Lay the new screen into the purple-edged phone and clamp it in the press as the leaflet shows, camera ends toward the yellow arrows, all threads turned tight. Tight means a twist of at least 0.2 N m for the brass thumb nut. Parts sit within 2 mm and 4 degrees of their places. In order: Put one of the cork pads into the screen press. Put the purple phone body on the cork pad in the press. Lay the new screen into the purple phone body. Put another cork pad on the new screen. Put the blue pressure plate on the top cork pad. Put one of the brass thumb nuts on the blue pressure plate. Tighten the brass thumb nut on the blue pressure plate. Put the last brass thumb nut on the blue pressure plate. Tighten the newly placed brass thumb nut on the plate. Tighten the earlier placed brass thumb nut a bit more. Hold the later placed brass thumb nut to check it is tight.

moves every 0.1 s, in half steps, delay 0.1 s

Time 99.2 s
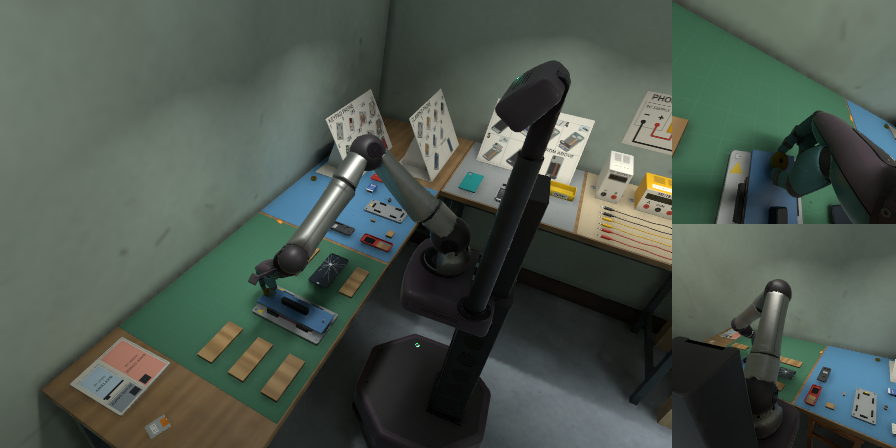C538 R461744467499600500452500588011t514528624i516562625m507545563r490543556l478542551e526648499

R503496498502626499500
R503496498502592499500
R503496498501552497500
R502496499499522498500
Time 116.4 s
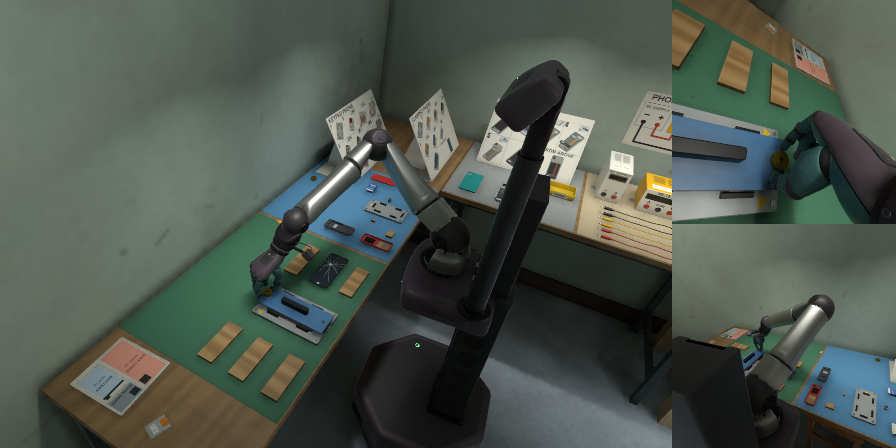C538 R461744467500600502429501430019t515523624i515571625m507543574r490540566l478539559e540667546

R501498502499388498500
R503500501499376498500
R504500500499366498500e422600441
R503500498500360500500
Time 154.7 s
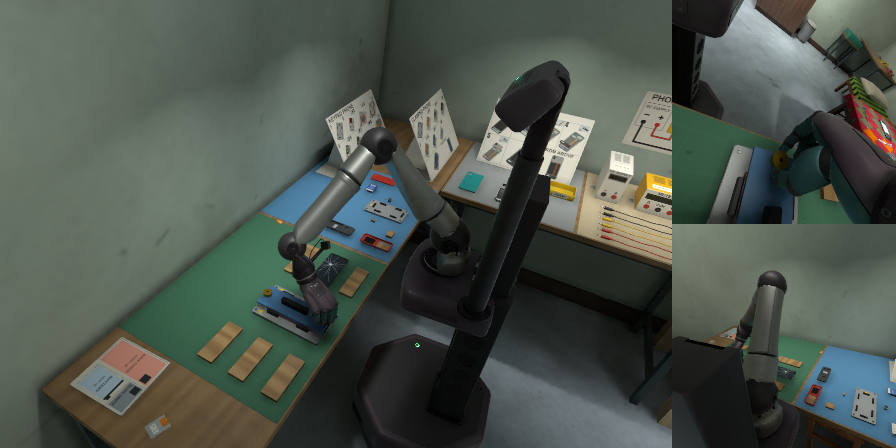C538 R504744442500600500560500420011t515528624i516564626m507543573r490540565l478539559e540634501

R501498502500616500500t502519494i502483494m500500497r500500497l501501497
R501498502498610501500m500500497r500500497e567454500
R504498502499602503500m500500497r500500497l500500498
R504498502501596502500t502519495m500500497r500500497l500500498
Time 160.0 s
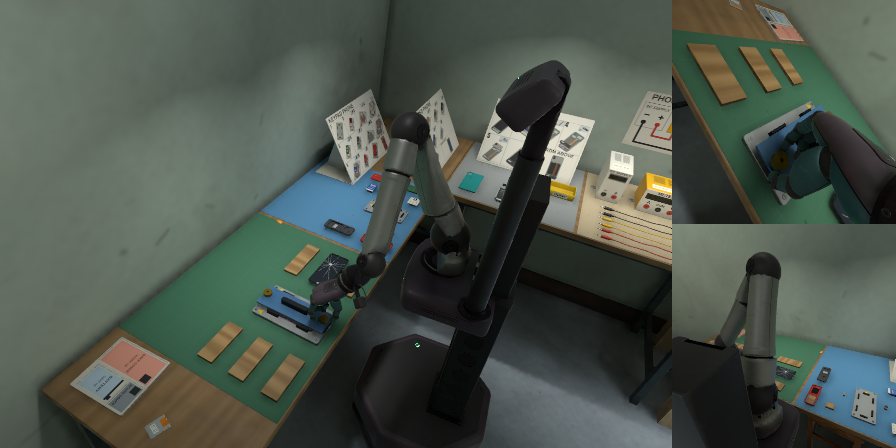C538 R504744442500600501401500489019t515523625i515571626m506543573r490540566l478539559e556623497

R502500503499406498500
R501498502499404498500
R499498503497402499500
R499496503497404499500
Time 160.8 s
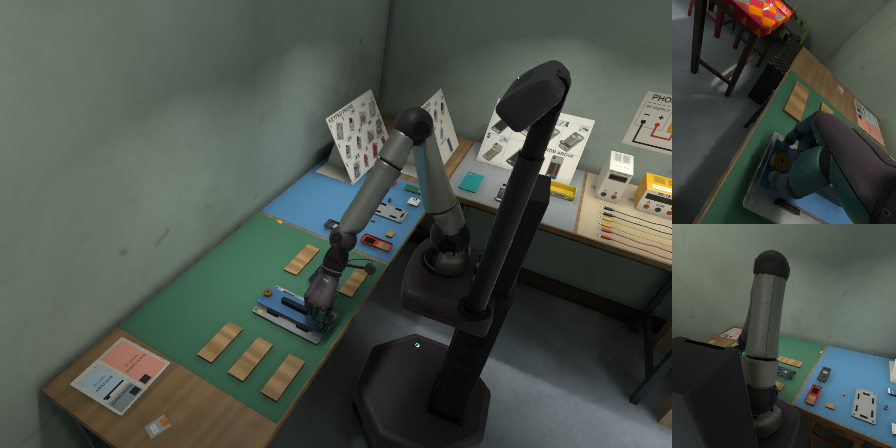C538 R504744442500600500456500410019t515523625i515571626m506543573r490540566l478539559e557623501

R502498503500412500500e454526501
R502500503500408500500
R502500503499402498500
R501500502499396498500
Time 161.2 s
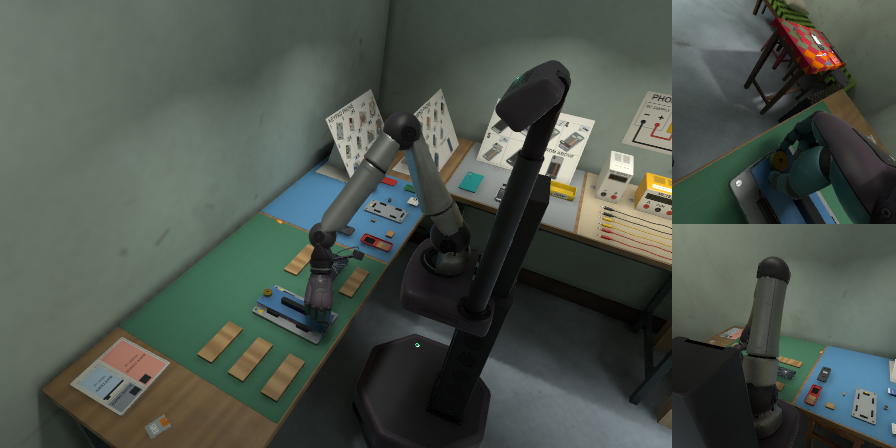C538 R504744442500600500513500401019t515523625i515571626m506543573r490540566l478539559e548628501

R502498503500388500500
R501498502500380500500e431550473
R503498501500372500500
R501498502502390499500
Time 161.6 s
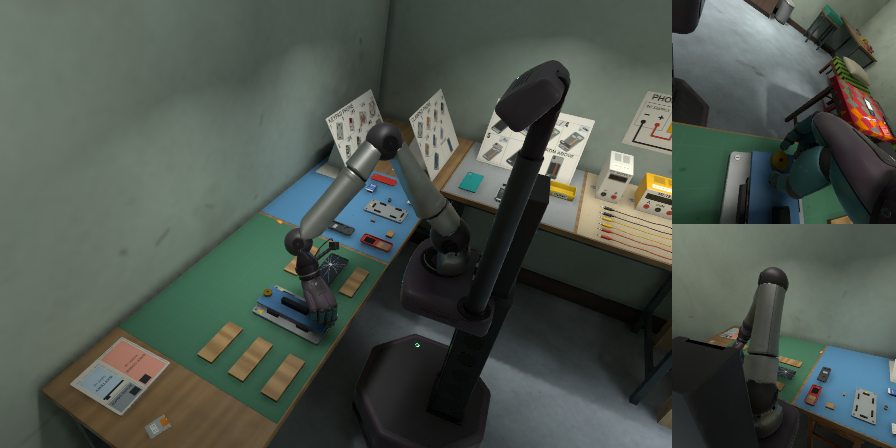C538 R504744442500600500572500431019t515523625i515571626m506543573r490540566l478539559e537636498

R501498502502430499500
hold
R503498501
hold
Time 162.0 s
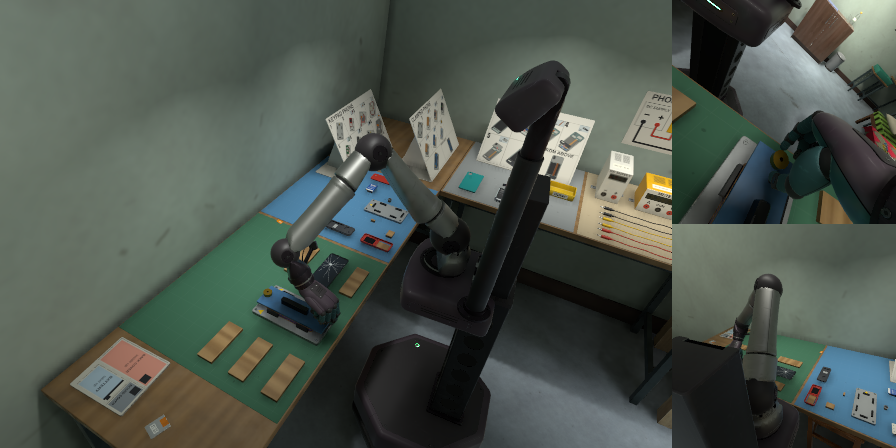C538 R504744443500600500589500455019t515523625i515571626m506543573r490540566l478539559e533640495

hold
R502500499500500500500
Rt500506500i500494500
R503500501
R503500501500502500500t500506500i500494500
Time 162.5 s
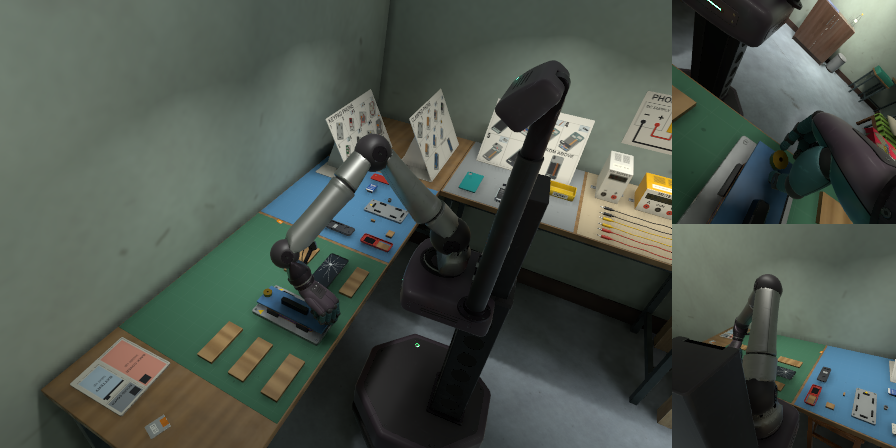C538 R504744442500600500590500456017t515524625i515570626m506543573r490540566l478539559e532640495

Ri500494500
R503500501498510501500t500504499i500496499
R503500501498548501500t501511497i501490497m500501499r500500498l501500499
R503500501498588501500t501517495i502485495m500500497r500500497l501500497
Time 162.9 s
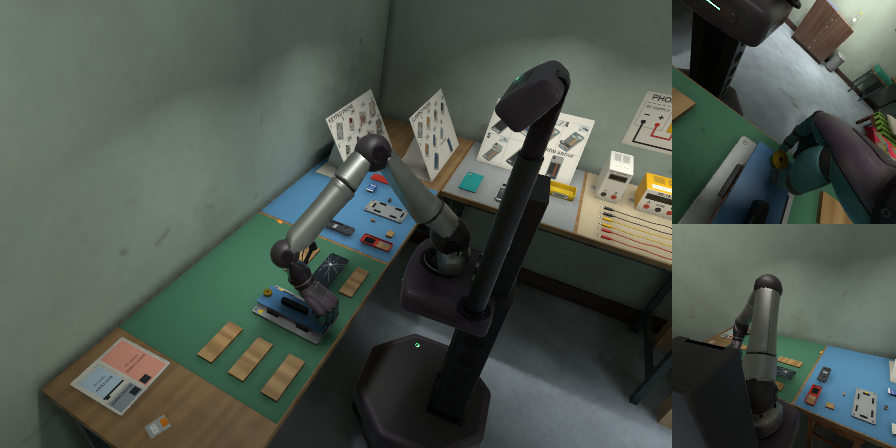C538 R504744442500600500588500452011t515528625i515565626m506543574r490540566l478539559e533639496

R504498502500616500500t502519494i502484494e560452532
R503498501500626500500t503519494i503483494m500500497r500500497l501500497
R503498501500622500500i503484495m500500497r500500497
R503498501500616500500m500500497l500500498
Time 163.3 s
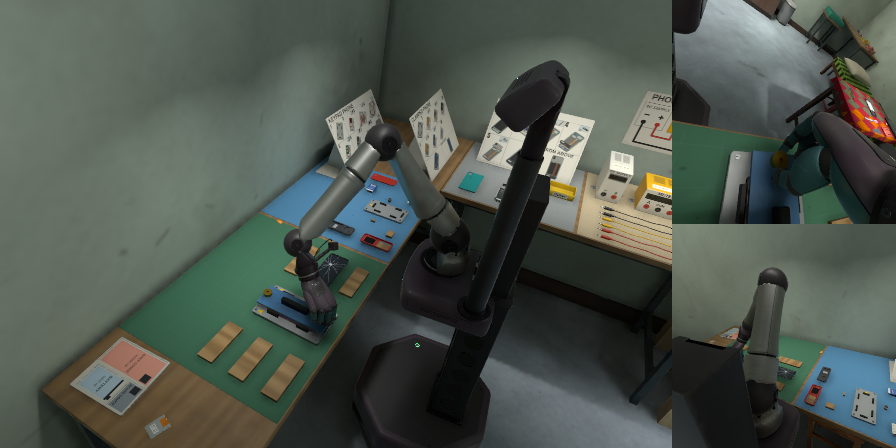C538 R504744442500600500551500414010t513529624i515563625m506543571r490540562l479540556e541633500

R504498502498608501500m500500497r500500497l500500498
R504498502498600501500
R504498502498594501500t505519494m500500497r500501497l500501498
R503498501500588500500
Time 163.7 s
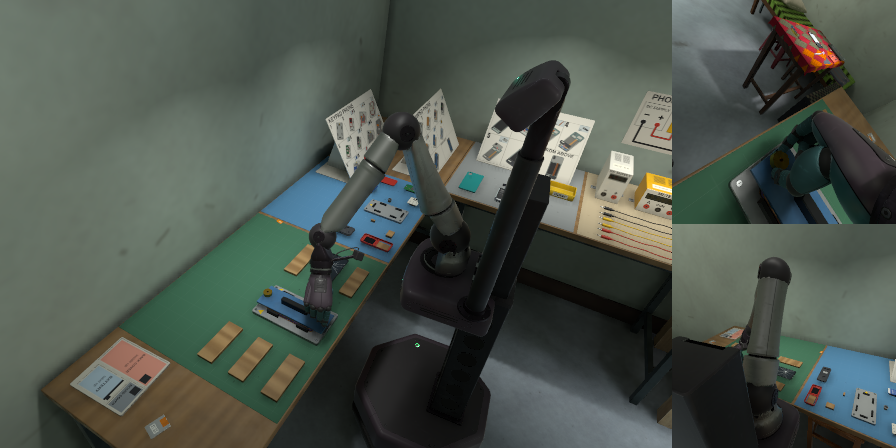C538 R504744442500600500484500401009t513529624i516563625m506544567r490540559l479540554e553625502

R503498501500584500500t506519495m500500497l500501498
R504498500500582500500
R504498500500582500500m500501498r500501499l500501499
R504498500500584500500e501504522
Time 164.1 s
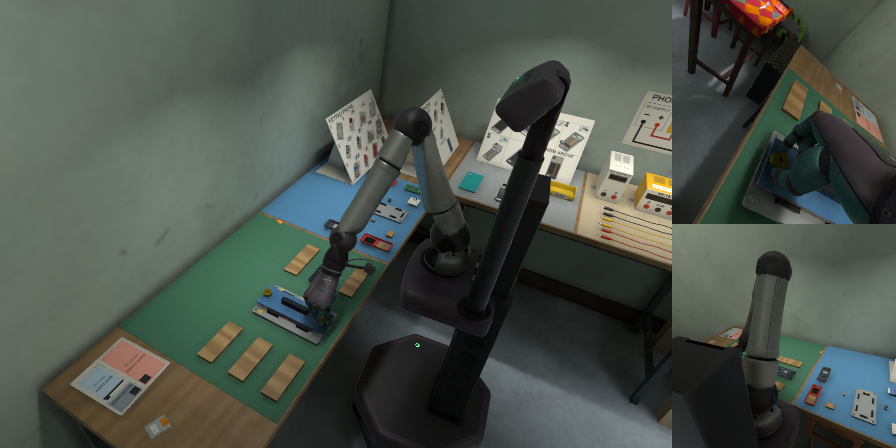C538 R504744442500600500439500421010t514529625i516563625m506544563r490541557l478541552e558623503

R504498500500594500500
R504498500500602500500t506519494m500501500r499501499
R503498498500606500500e470508469
R503498498501604502500
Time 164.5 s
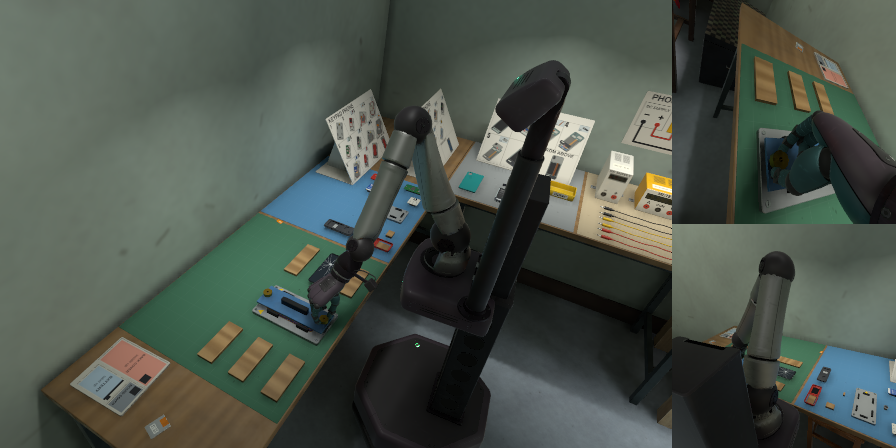C538 R504744443501600499407500463010t514529625i516564625m506545562r490542556l478542551e556624503

R505498497503602501500
R503498498503600501500
R503498498502602499500
R502498496500604500500
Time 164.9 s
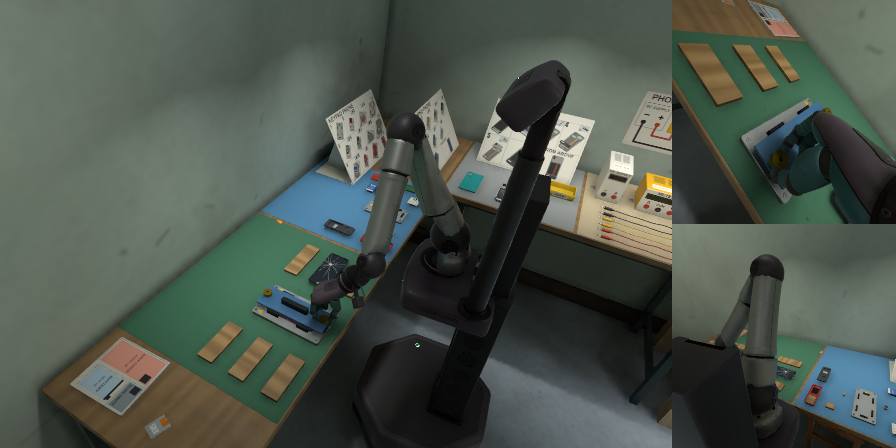C538 R504744443500600499402500521010t515529625i516563625m506545563r490542556l478542551e549626494

R502498496500608500500
R502498496500614500500
R502498496502622499500
R502498496502630499500
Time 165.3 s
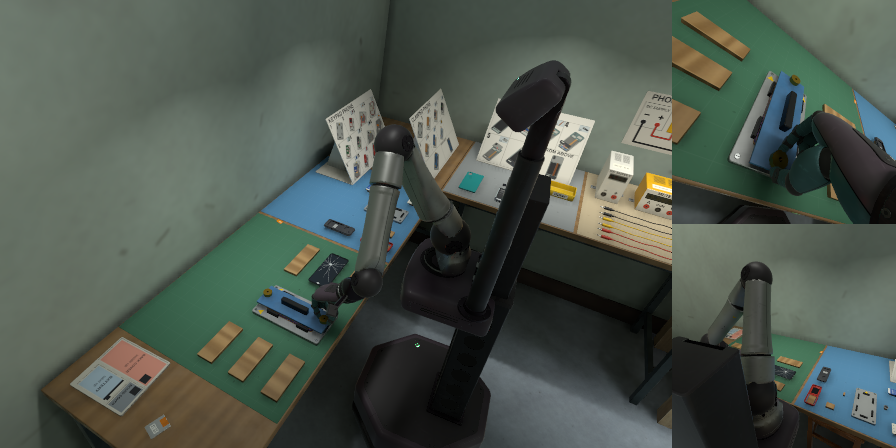C538 R504744443500600499433501574010t515529625i516563625m506545563r490542556l478542551e540632485

R501498497502636499500
R501498497502640499500
R501498497500640500500
R499498498500634500500
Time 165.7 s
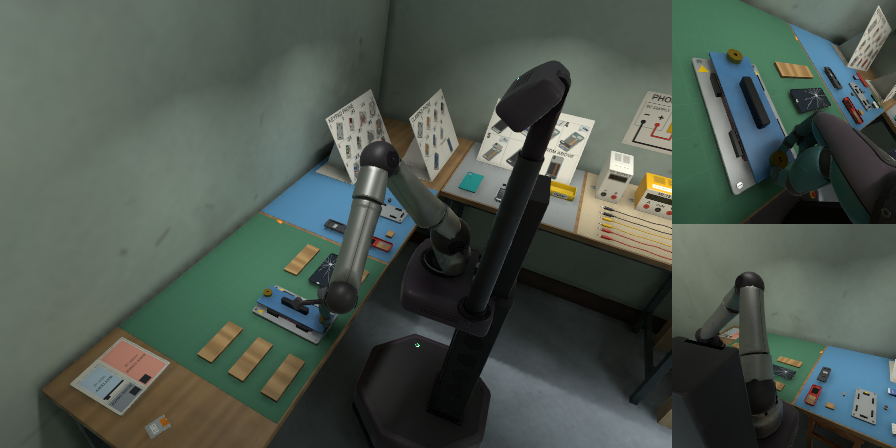C538 R504744442500600500504500600010t516529625i516563625m506545563r490542556l478542551e532640479

R499498498500596500500
R500498500499554498500
R500498500
hold
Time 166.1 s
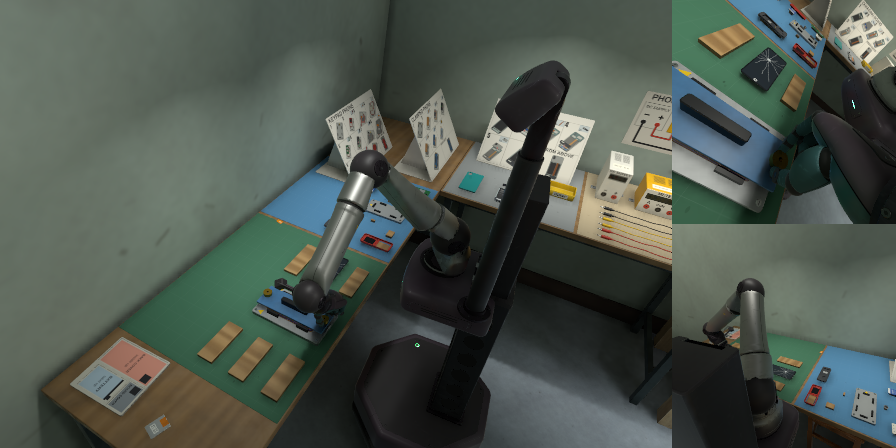C538 R504744442500600500552500585010t516529625i516563625m506545563r490542556l478542551e529643479

hold
hold
Rt502510498i500492498
R500498500500498500500t501500500i500499500
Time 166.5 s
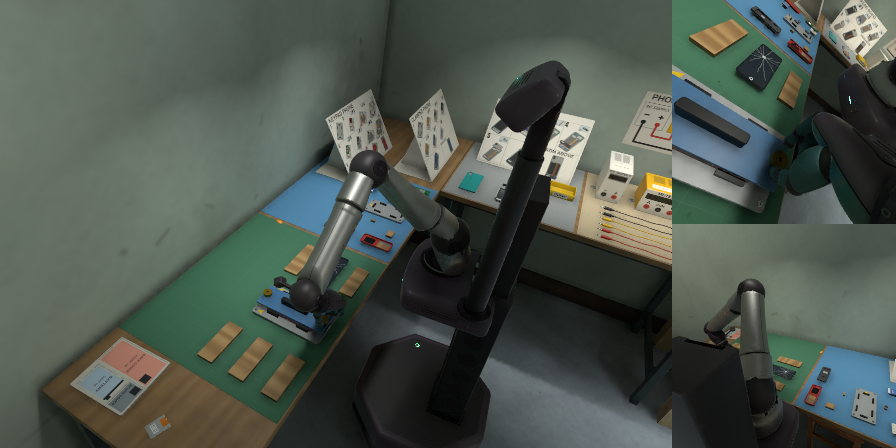C538 R504744442500600500554500584011t515529625i516564625m506545563r490542556l478542551e529643480

R500498500500496500500t500498500i500502500
R500498500500488500500t501496500i501504500
R502498499499452503500t500494500i500506500m500500502r500499502l500499501
R502498499499412503500i500506500m500499506r501497503l500500503
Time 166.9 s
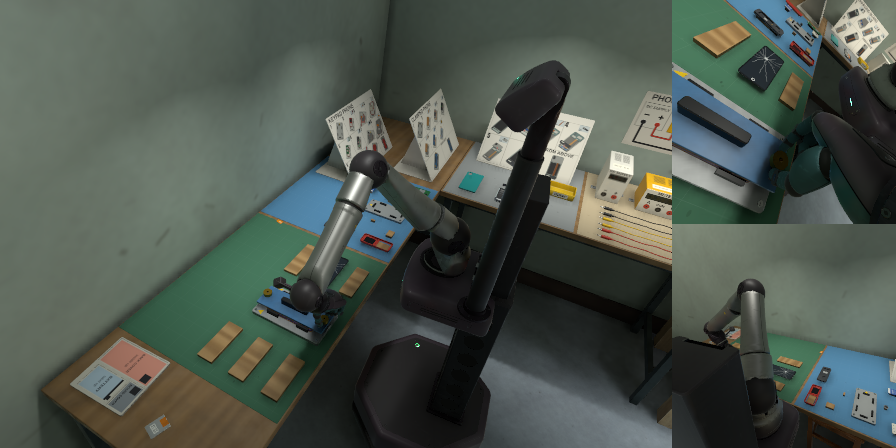C538 R504744442501600500546500589018t516524625i516568626m506545563r490542556l478541551e529643479

R503498498498380501500t499498500i499503500r500499506l500499503
R503498501500366500500m500500506r500499504l501498506
R503498501501362502500m500500505r500500503
R503498501501362502500m500500502r500500502l500500503
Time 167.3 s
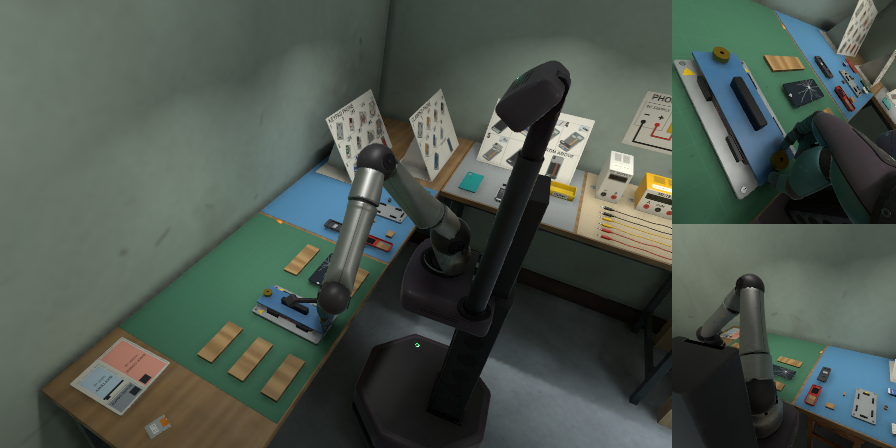C538 R504744442500600499477501597021t515522625i515571626m506544571r490540562l478539557e535637481

R503498501501368502500m500500502r500500502l500500502
R503498501501374502500m500500502r500500502
R504498500500382500500r500500502
R504498500498390501500r500500502l501500501
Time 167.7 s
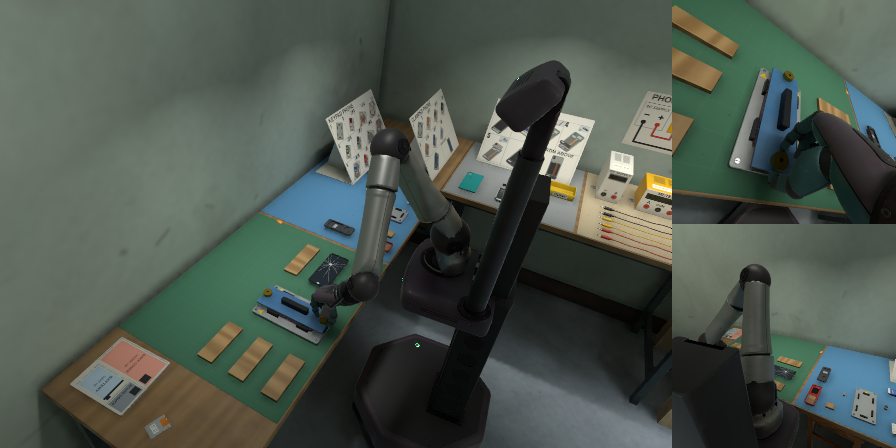C538 R504744442500600500418500557021t515522625i515571626m506544573r490540564l478539559e544630489

R504498500498396501500m500499501
R504498500498398501500
R504498502498400501500
R504498502498398501500
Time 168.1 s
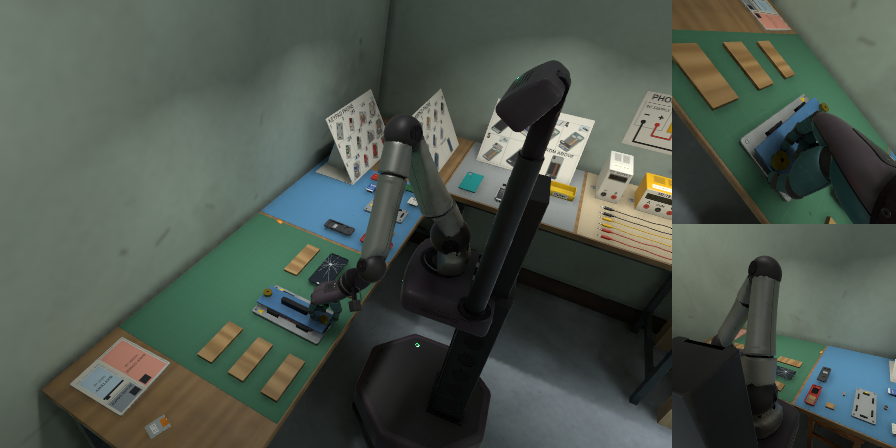C538 R504744442500600500400500501020t515522625i515571626m507543574r490540566l479539560e552625498

R504498502498394501500
R504498502498390501500e527496547
R501498502498392501500
R499496503498398501500
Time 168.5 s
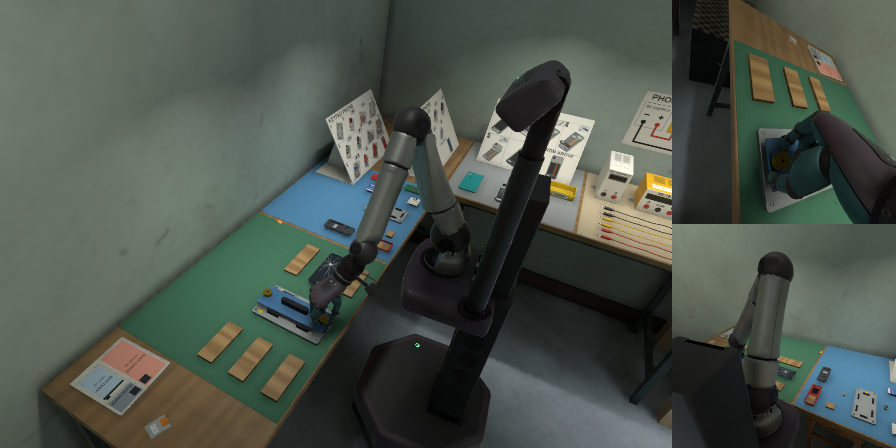C538 R504745442500600501418500443020t515522625i515571626m507543574r490540566l479539560e557623504

R499496503498408501500e506490462
R499496503497416499500
R500496504497420499500
R500498504499420498500
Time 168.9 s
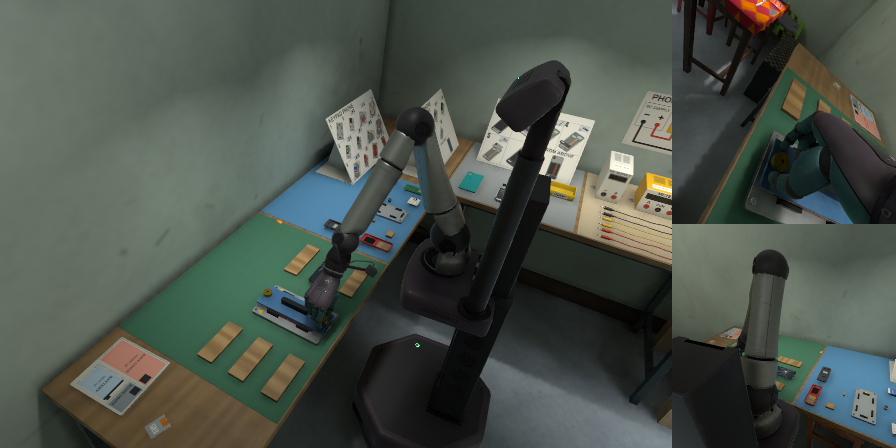C538 R504744442500600500456500410020t515522625i515571626m507543574r490540566l479539560e557623499

R502498503500416500500
R502500503500412500500
R502500503500406500500
R502500503500400500500
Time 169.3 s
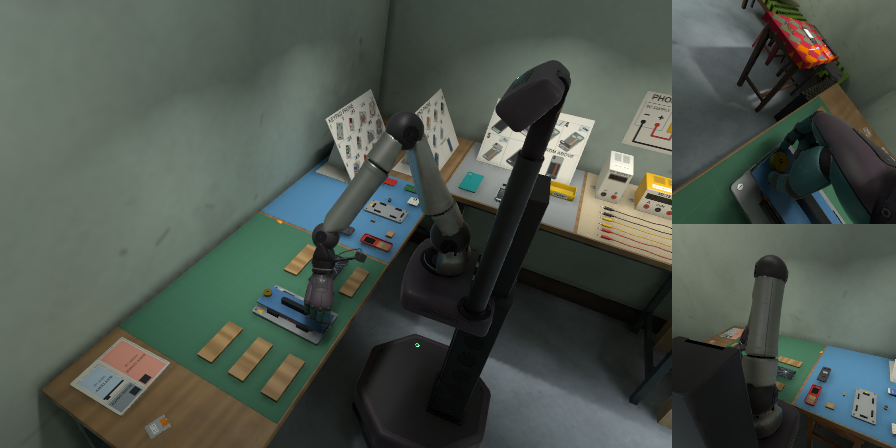C538 R504744442500600500505500400020t515522625i515571626m507543574r490540566l479539560e549627500

R502498503500392500500
R503498501500384500500e433548476
R503498501502374499500
R501500502502374499500
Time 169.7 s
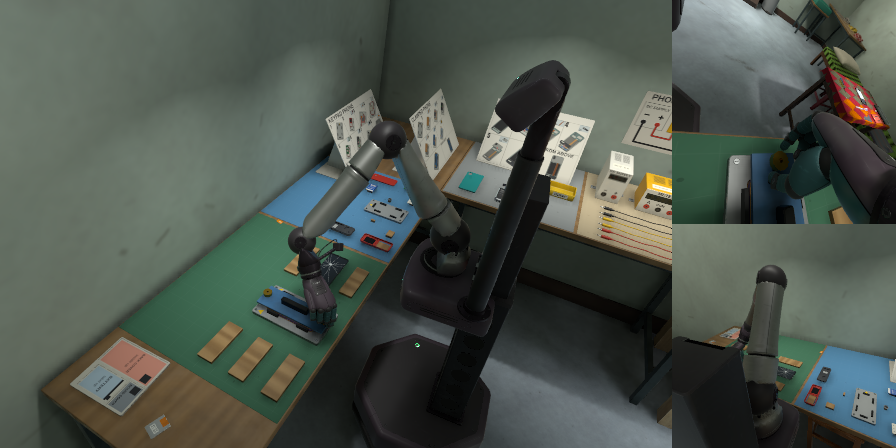C538 R504744442499600499565500424020t515522625i515571626m507543574r490540566l479539560e539634497

R501498502502408499500
hold
hold
R503498501500494500500
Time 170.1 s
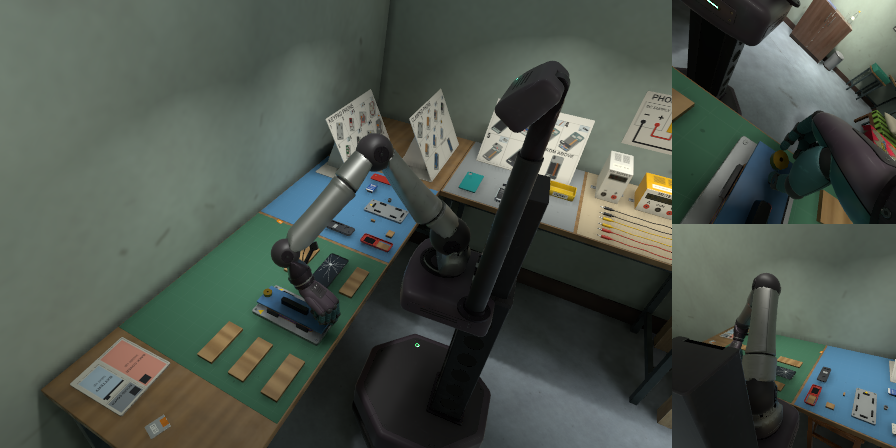C538 R504744442500600500589500454020t515522625i515571626m507543574r490540566l479539560e533639494

hold
hold
hold
R502498499500502500500t500507500i500494500
hold
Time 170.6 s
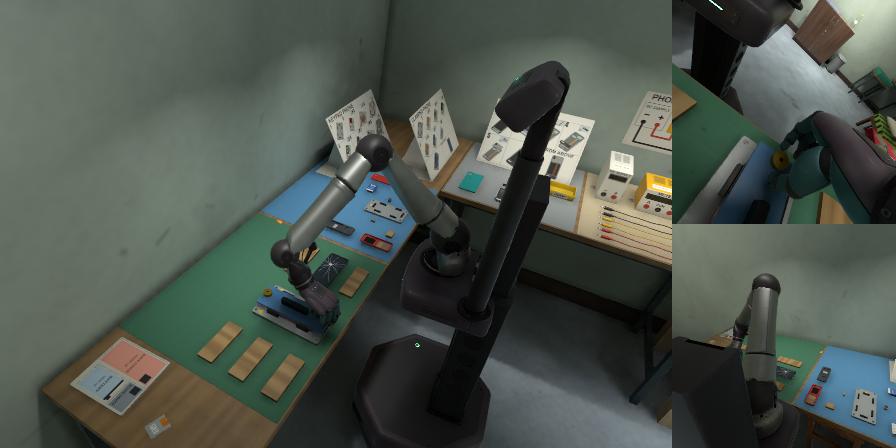C538 R504744442500600500590500456020t515522625i515571626m507543574r490540566l479539560e533639494

R502500499500504500500t500507500i500494500
R503500501500510500500i500494500
R504500500500548500500t500503499i500497499
R504500500500590500500t501510497i501492497m500500499r500500499l500500499
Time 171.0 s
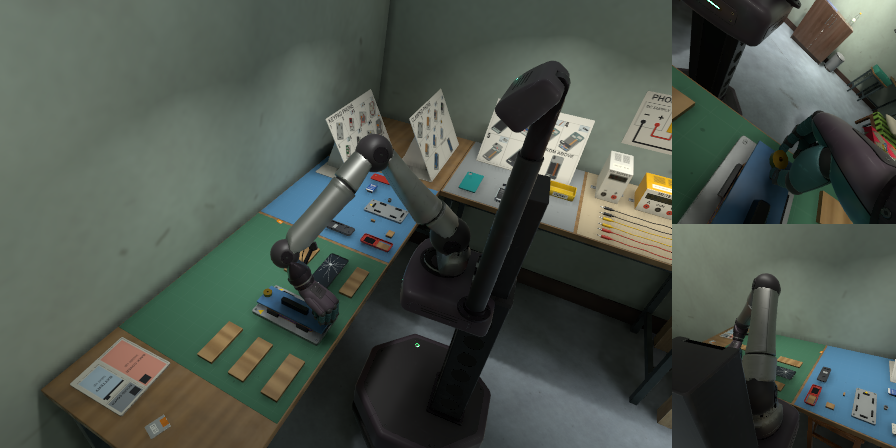C538 R504744442500600500588500452012t515528625i515565626m507543574r490540566l479539560e534638494

R503498501500618500500t502517495i502487496m500500497r500500497l500500497e559450530
R504498502500626500500t503520494i502484495
R504498502500624500500m500500497r500500497l501500497
R504498502500616500500t504520494m500500497r500500497l501501497
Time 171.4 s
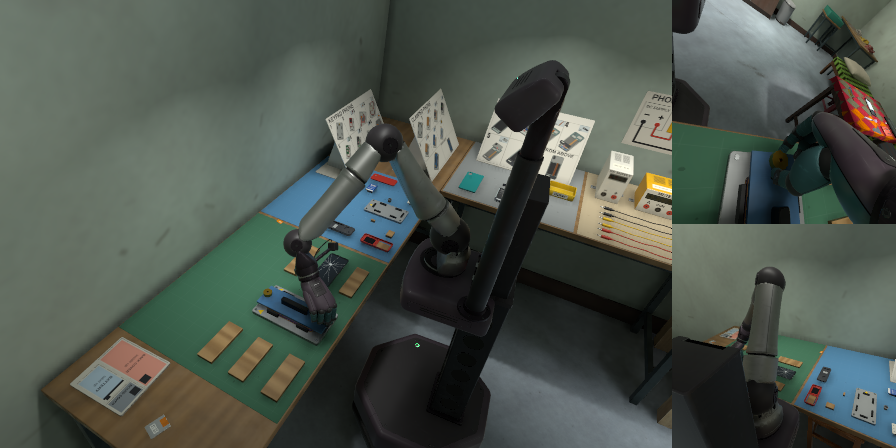C538 R504744442500600500543500410010t513528625i515563625m507543571r490540563l479539557e544630499

R504498502500608500500t504519494m500500497
R503498501500600500500t505519494m500500497r500500497l500500498
R504498502500594500500m500500497r500501497l500500498
R503498501498588501500e548476495
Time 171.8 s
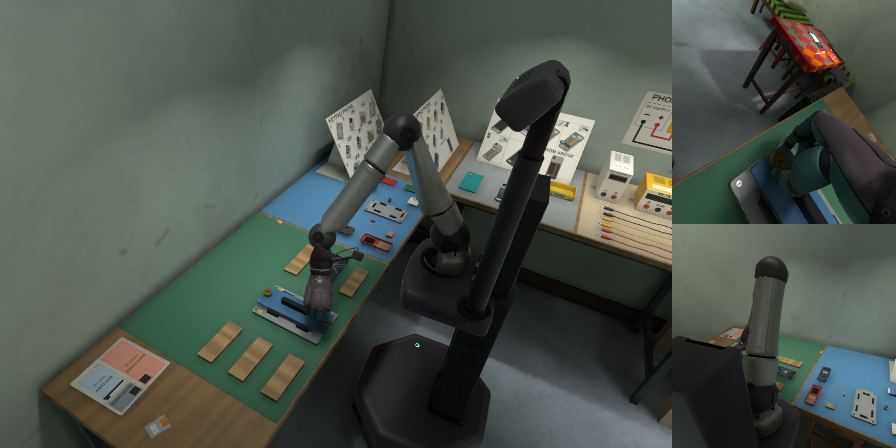C538 R504744442501600500490500400010t513528624i515563625m507543568r490540560l479540555e551626500

R504498500499582503500m500500497r500501498l500501498
R504498500501578502500
R504498500500574500500
R504498500500572500500t505519494i502486495m500501498r500501499l500501499
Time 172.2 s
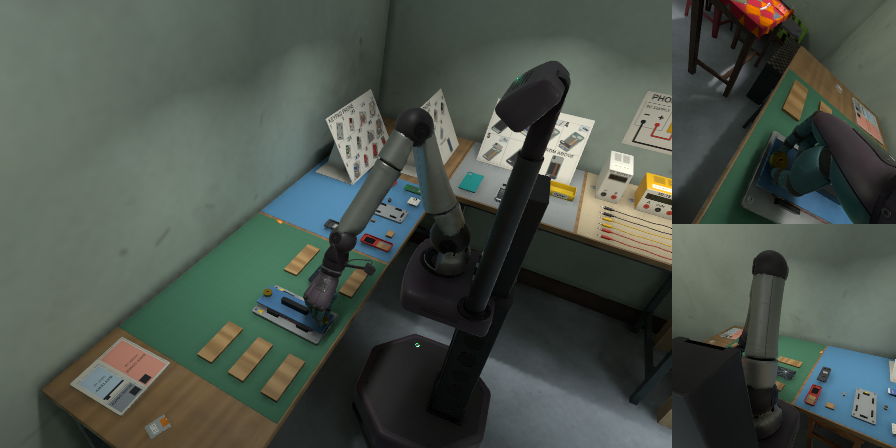C538 R504744442500600500445500417010t513528624i515563625m507544565r490541557l478541552e558622500

R505498501500580500500
R504496500500590500500e474516522
R503496498500602500500r499501499
R503496498501610502500
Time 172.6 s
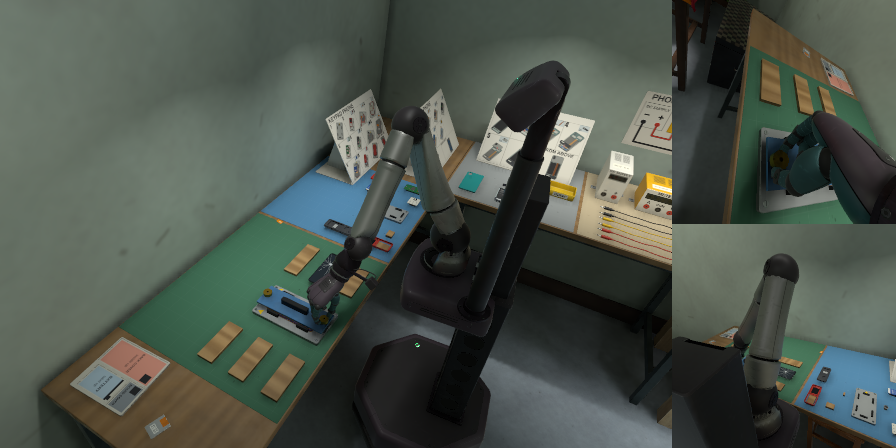C538 R504745443501600500411501455010t514529624i515564625m507545563r490542556l478542551e555625506

R503496498501612502500
R503496498501612502500
R503498498501610502500e444528435
R502496496500610500500
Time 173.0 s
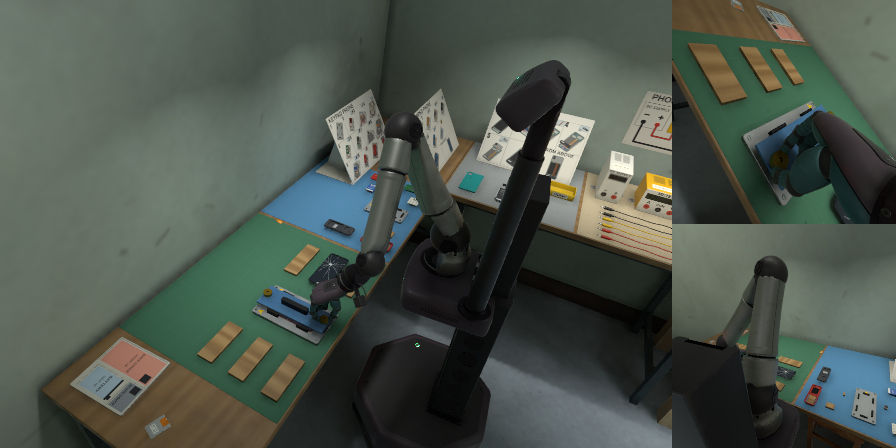C538 R504745443500600499401500517010t514529624i515563625m507545563r490542556l478542551e548627496

R502496496502614499500
R502496496502618499500
R502498496502626499500
R503498498502632499500
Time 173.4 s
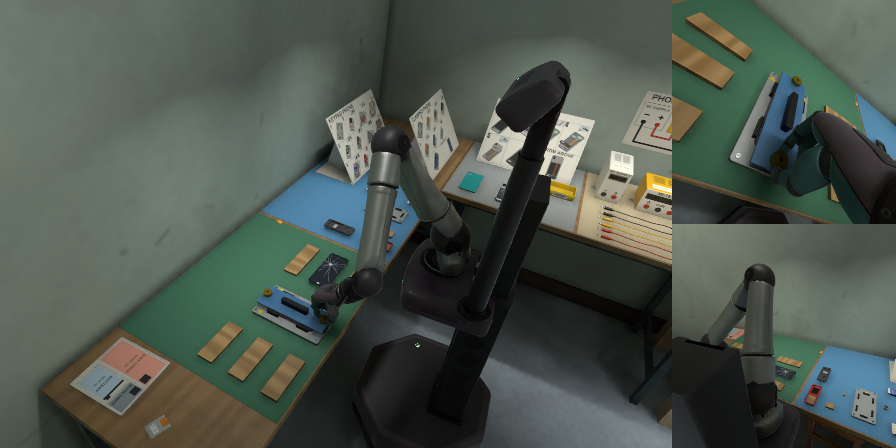C538 R504744443500600499432501573010t514529624i515564625m507545563r490542556l478542551e539634486

R502496499502638499500
R502496499502642499500
R501496497500642500500
R501496497500636500500
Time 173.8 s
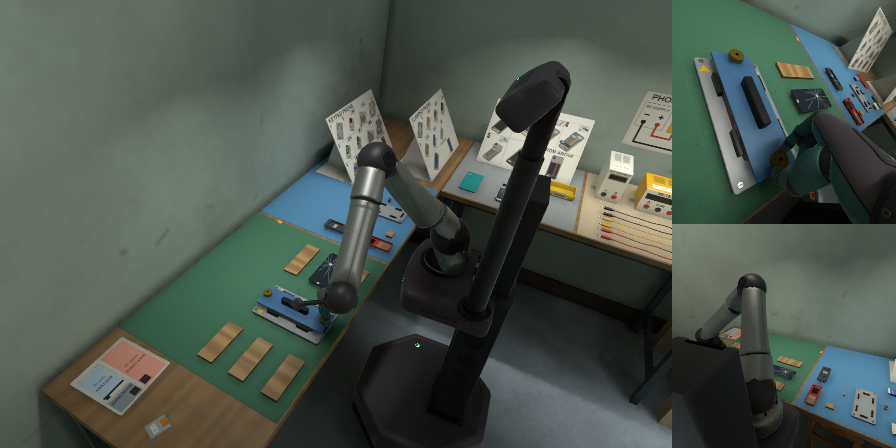C538 R504745442500600500503500600010t514529624i515564625m507545563r490542556l478542551e531641480

R501496497500598500500
hold
R500496500500522500500
hold
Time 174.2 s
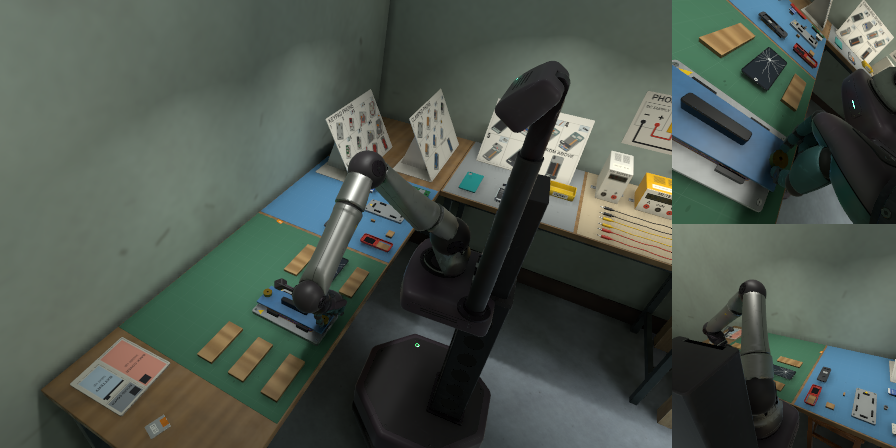C538 R504745442500600500552500585010t515530624i515564625m507545563r490542556l478542551e528645481

hold
hold
Rt502509498i501492498
R501496502500498500500t501500500i500499500
Rt500498500i500502500
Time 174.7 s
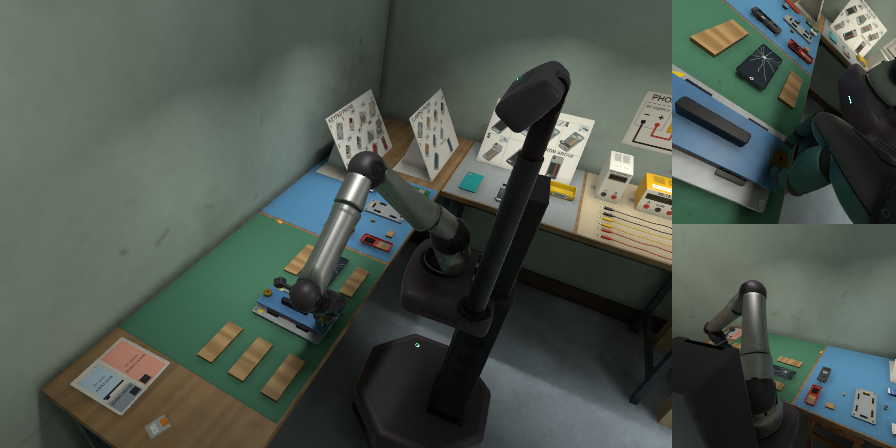C538 R504744442500600500554500584010t515529624i515565625m507545563r490542556l478542551e528645481

R503498501500490500500t500496500i500504500
R503498501500454500500t500494500i500505500m500500502r500499502l500499501
R503500501500412500500m500499506r500498506l500500503
R503498501500380500500t500497500r500499505l500499504
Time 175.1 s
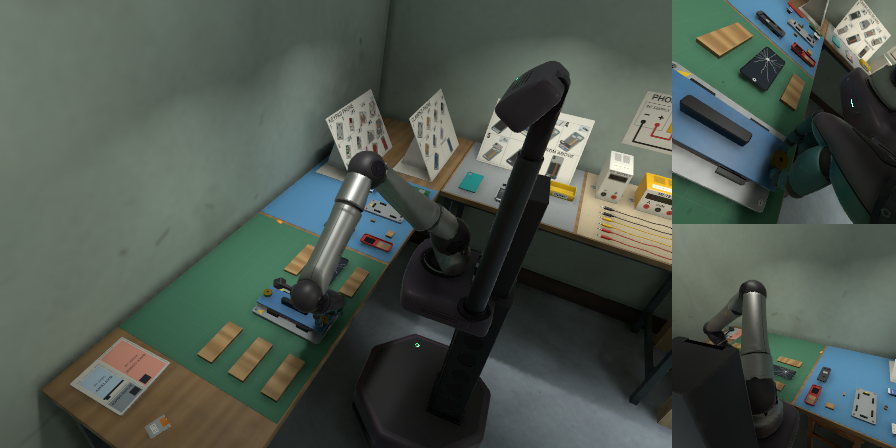C538 R504744442500600500541500591018t515524624i515570625m507544564r490542557l478541552e529643480

R503498501500366500500m499500506
R503498501501362502500m499500506r500500502l501498504
R503498501501362502500m500500502r500500502
R504498500501366502500m500500502r500500502l501499503
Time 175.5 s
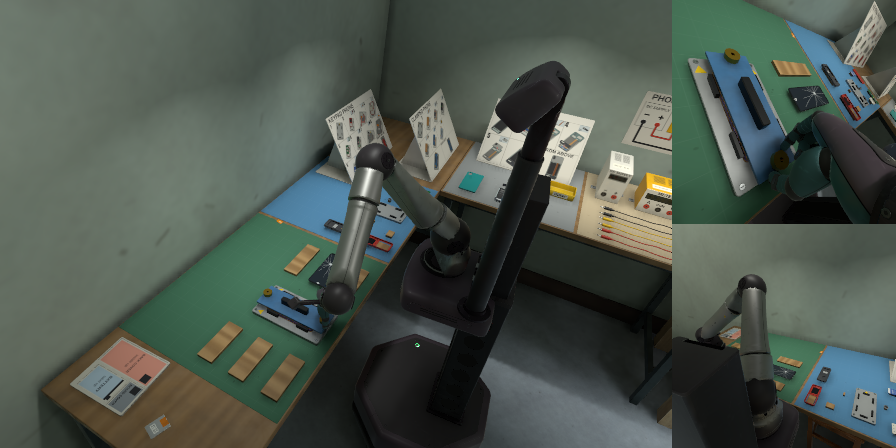C538 R504744442500600500468500595020t515522624i515571626m506543572r490541562l478540557e535636484

R504498500500374500500m500500502r500500502
R504498500500382500500r500500502l500500502
R504498500500388500500r500500502
R504498500498392501500
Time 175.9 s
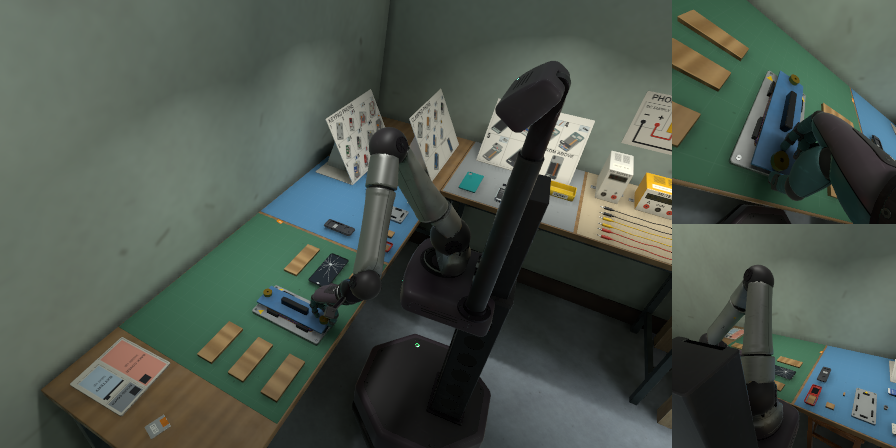C538 R504744442500600500414500550020t515522624i515571626m506543574r490541565l478539559e544630493

R504498502498394501500
R504498502498394501500
R504498502498392501500
R504498502498392501500e537492560
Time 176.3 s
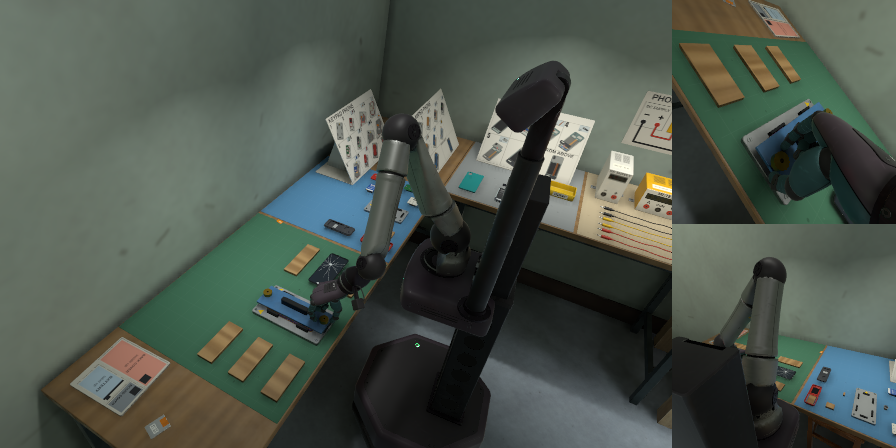C538 R504744442500600501400500499020t515522624i515571626m506543574r490541566l478539560e551626500

R504498502497394499500
R502498503497408499500
R501498502498424501500
R500496500498436501500e520478440
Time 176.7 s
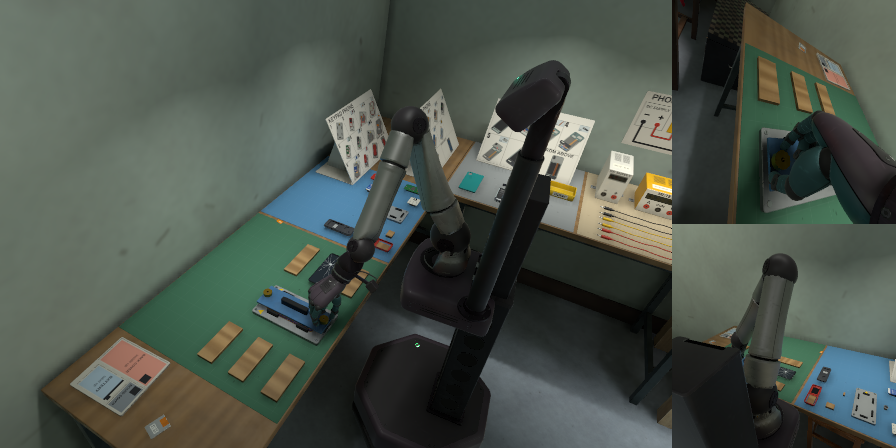C538 R504745442500600501421501438020t515522624i515571626m506543574r490541566l478539560e557624505

R498496501498442501500
R498496501498440501500
R499496503499436498500
R502498503499430498500
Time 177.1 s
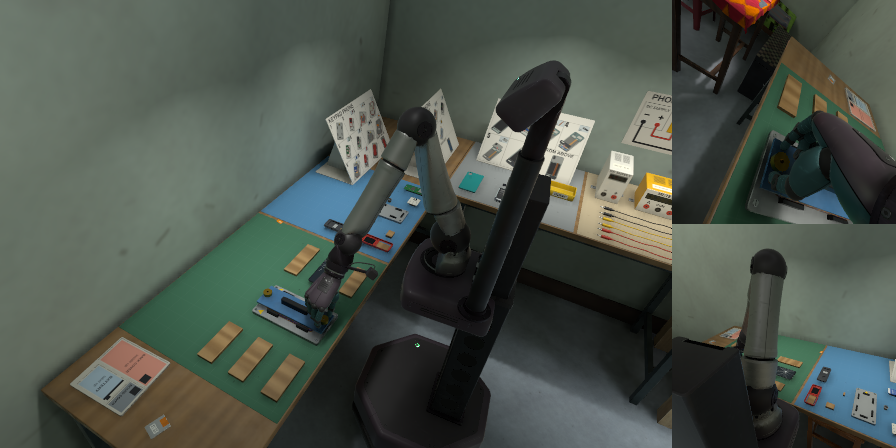C538 R504744442499600500448500415020t515522624i515571626m506543574r490541566l478539560e558622498

R504500502500424500500
R504500502500418500500e459522496
R504500502500412500500
R502498503502406499500
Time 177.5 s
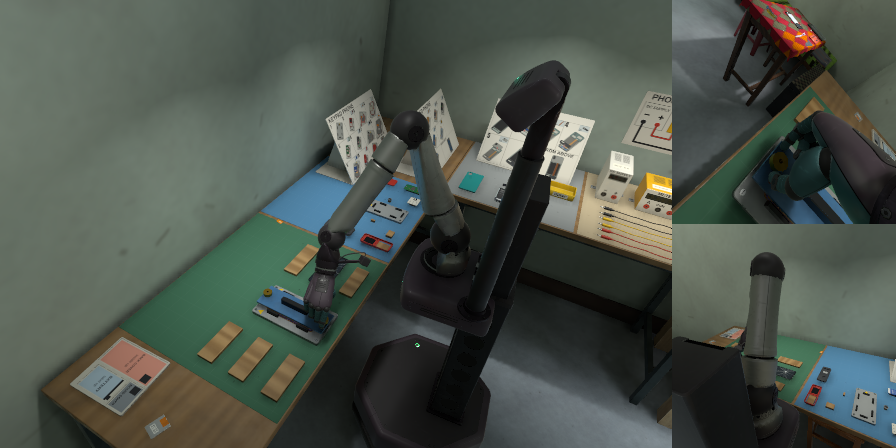C538 R504744442499600500489500401020t515522624i515571626m506543574r490541566l478539560e552625497

R502498503502398499500
R502498503500390500500
R501500502500380500500e429550477
R501500502500372500500
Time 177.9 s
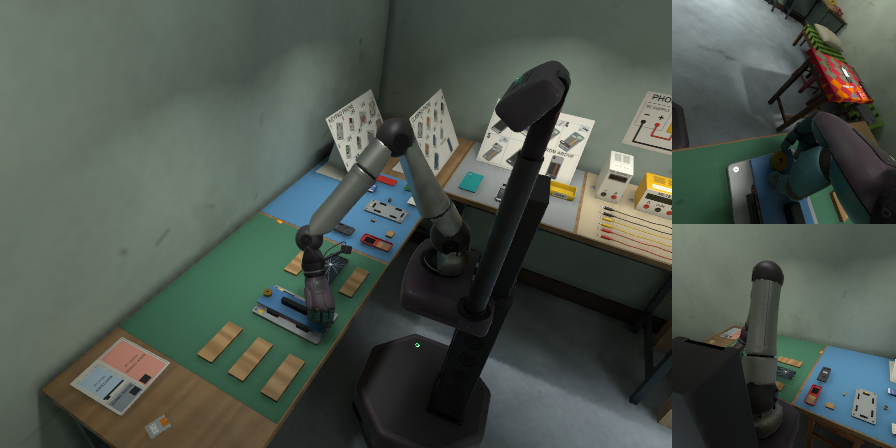C538 R504744442499600500539500408020t515522624i515571626m506543574r490541566l478539560e544630496

R503500501502374499500
R503498501502408499500
hold
R503498501502480499500
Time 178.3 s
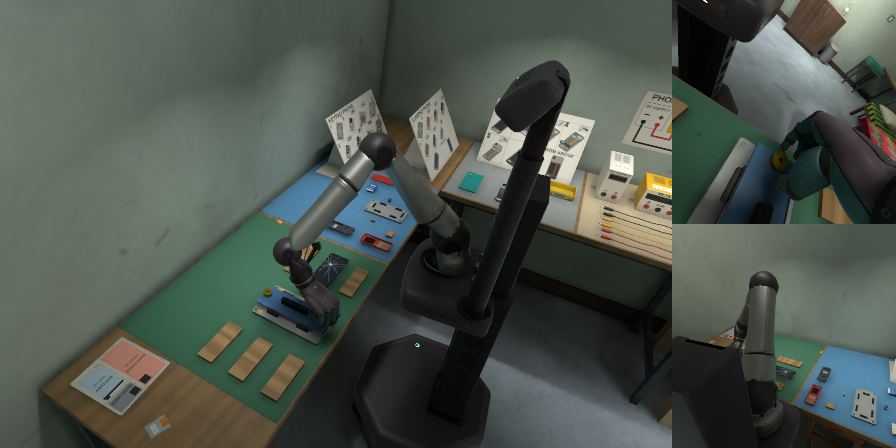C538 R504744442500600500590500457020t515522624i515571626m506543574r490541566l478539560e534638491

hold
R502498499
hold
hold
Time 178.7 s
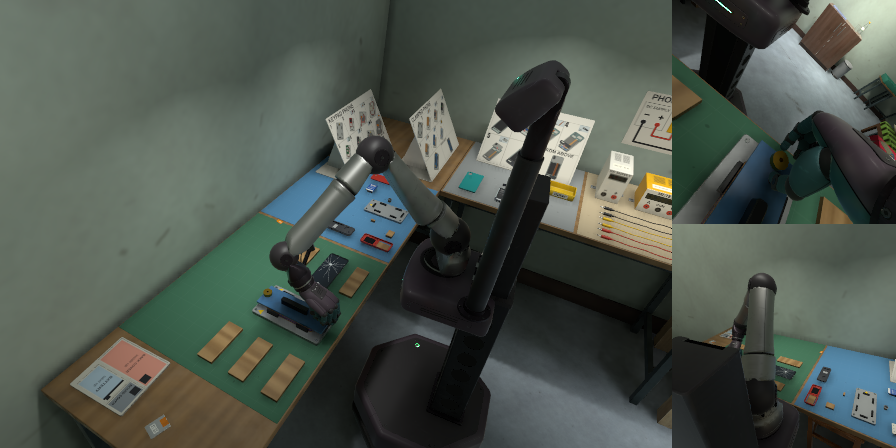C538 R504744442500600500592500461020t515522624i515571626m506543574r490541566l478539560e533639490

R503498501498502501500t500505500i500494500
hold
R501500502498504501500t500505500i500494500
R501500502500510500500t500504500i500494500
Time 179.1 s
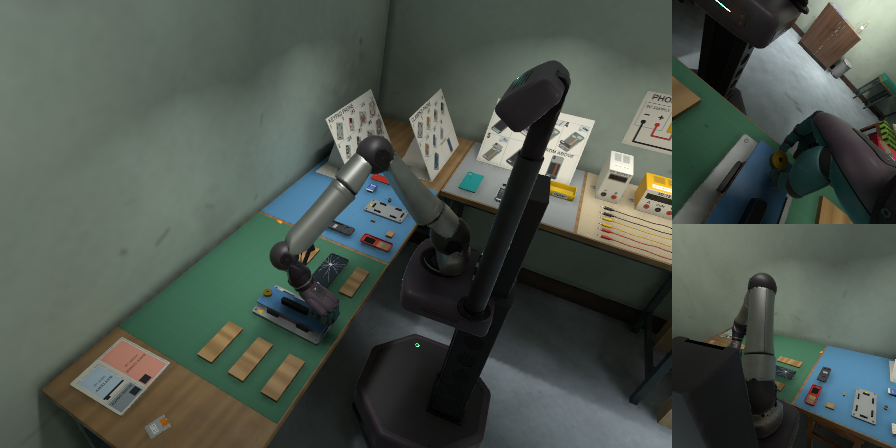C538 R504744442500600500592500460013t515527624i515566626m506543574r490541566l478539560e533638490

R503500501500548500500t500499500i500494500
R503500501500590500500t501505499i501493498l501500499e539468528
R503498501500620500500t501512497i502488496m500500497r500500497l501500497
R501498502498630501500t502518495i503484494
